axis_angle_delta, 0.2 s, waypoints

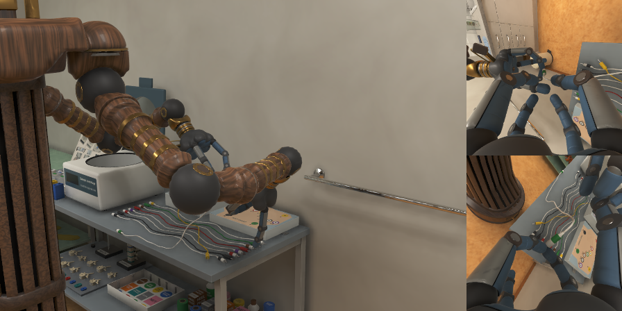R 446 -392 201, 0 71 -71, 100 -1 -1, 0, tips 0 -7 163, 120 0 175, 0 8 163, -119 0 175. L 448 -300 295, 0 -70 -71, -70 50 -50, 45, tips 0 32 179, 32 0 179, 0 -32 179, -32 0 179. Base. Camera -650 -1413 755, 71 66 -24, 68 -73 -1

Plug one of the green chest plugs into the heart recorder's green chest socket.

right position: 0.0 0.0 0.0; thumb: 0.0 1.7 -1.8; index: -0.2 0.0 0.1; middle: 0.0 -2.7 -2.6; ring: 0.1 0.0 0.1
left position: -0.1 -3.2 -3.1; rotation: -0.91 0.20 -0.36 0.4; thumb: 0.0 0.0 0.0; index: 0.1 0.0 0.0; middle: 0.0 0.0 0.0; ring: 0.1 0.0 0.0
base: 0.0 0.0 0.0
